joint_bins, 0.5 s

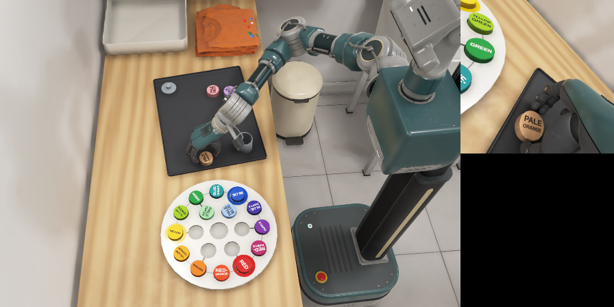R joints 46 54 -67 109 33 -60 52, 539 -167 27, 0 -1 -100, 99 14 0, 48, tips 15 15 124, 24 78 125, 7 79 125, -10 40 66, -21 39 59. Torso joints 665. Base. Camera 532 599 1232, -5 -54 -84, -99 11 -1

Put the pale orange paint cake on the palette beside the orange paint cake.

127 127 128 127 127 127 130 105 128 130 128 127 125 128 128 121 128 128 128 128 128 128 128 128 128 128 128
